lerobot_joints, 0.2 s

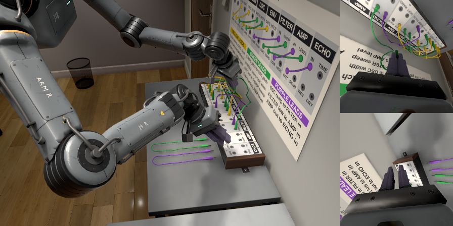R joints 31 42 -70 105 -1 -70 3, 525 -195 162, 66 -16 -73, -68 29 -68, 16. L joints 36 2 -47 72 9 -89 62, 622 53 209, 42 24 -88, -49 87 1, 5. Torso joints 669. Base. Camera 337 -734 729, 3 78 -63, 100 -8 -5
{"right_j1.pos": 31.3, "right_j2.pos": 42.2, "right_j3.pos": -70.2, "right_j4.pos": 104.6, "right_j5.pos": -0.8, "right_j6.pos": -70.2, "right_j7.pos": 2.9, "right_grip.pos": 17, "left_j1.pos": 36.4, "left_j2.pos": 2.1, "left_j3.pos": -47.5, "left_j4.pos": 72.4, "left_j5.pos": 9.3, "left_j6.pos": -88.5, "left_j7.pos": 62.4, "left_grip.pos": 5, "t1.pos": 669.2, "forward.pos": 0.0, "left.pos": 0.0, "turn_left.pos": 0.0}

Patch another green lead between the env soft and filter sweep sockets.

{"right_j1.pos": 36.9, "right_j2.pos": 49.7, "right_j3.pos": -78.4, "right_j4.pos": 108.9, "right_j5.pos": -5.9, "right_j6.pos": -64.6, "right_j7.pos": -11.1, "right_grip.pos": 17, "left_j1.pos": 33.6, "left_j2.pos": 4.4, "left_j3.pos": -51.1, "left_j4.pos": 77.8, "left_j5.pos": 11.2, "left_j6.pos": -90.5, "left_j7.pos": 64.7, "left_grip.pos": 0, "t1.pos": 670.5, "forward.pos": 0.0, "left.pos": -0.2, "turn_left.pos": 0.0}
